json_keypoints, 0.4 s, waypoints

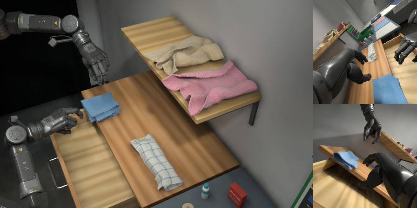R 467 38 841, 66 13 -74, 73 15 67, 60, tips 15 10 124, 24 84 125, 6 84 125, -10 40 67, -22 39 60. L 600 95 962, 8 -30 -95, -21 93 -31, 40, tips 15 -19 124, 24 -75 125, 6 -75 125, -10 -40 66, -21 -39 59. Base. Camera 348 -911 1771, 32 66 -68, 89 -45 -1
{"right": {"points": [388.4, 22.5, 929.9, 438.5, 31.8, 814.2, 496.3, 43.8, 867.6], "thumb": [14.9, 9.5, 124.3], "index": [23.9, 84.1, 125.3], "middle": [6.2, 84.1, 125.4], "ring": [-9.9, 40.1, 66.6], "little": [-21.6, 38.8, 59.8]}, "left": {"points": [590.7, 131.2, 1076.5, 593.5, 122.8, 953.1, 606.2, 67.1, 971.8], "thumb": [14.8, -19.4, 124.3], "index": [23.8, -74.5, 125.4], "middle": [6.5, -74.6, 125.3], "ring": [-9.8, -40.4, 65.7], "little": [-21.1, -39.3, 59.4]}, "base": [0.0, 0.0, 0.000]}

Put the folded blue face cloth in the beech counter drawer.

{"right": {"points": [402.1, 72.3, 919.9, 452.5, 77.3, 804.0, 511.5, 84.4, 857.5], "thumb": [15.0, 9.7, 124.3], "index": [23.8, 83.8, 125.3], "middle": [6.2, 83.8, 125.5], "ring": [-9.9, 39.8, 66.5], "little": [-21.3, 38.9, 59.5]}, "left": {"points": [571.9, 182.1, 1097.1, 593.7, 128.7, 987.6, 611.2, 87.4, 1027.8], "thumb": [14.9, -19.4, 124.3], "ring": [-9.9, -40.4, 65.3], "little": [-20.7, -39.4, 59.4]}}
